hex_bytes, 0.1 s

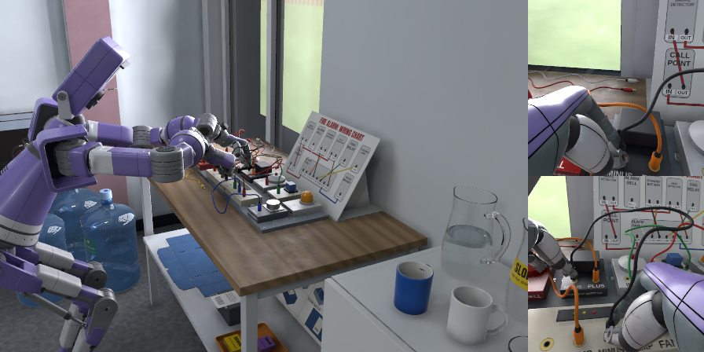R -136 683 1787, 2 89 46, 100 -3 2, 0, tips 15 36 124, 16 56 126, 7 45 63, -10 43 56. L -59 684 1901, 41 85 -34, -62 -1 -78, 0, tips 16 -37 124, 16 -57 125, 7 -45 63, -10 -43 56. Base. Camera 1552, 0 36 93, 100 -1 0

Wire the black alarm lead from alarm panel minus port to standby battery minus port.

7EA7FD81580B82B808FEC80B8267EC80E7E57F28008008008008008007EF8028157F781F7FBFFF8087DE7ED8058147F0800800800800800800800800800
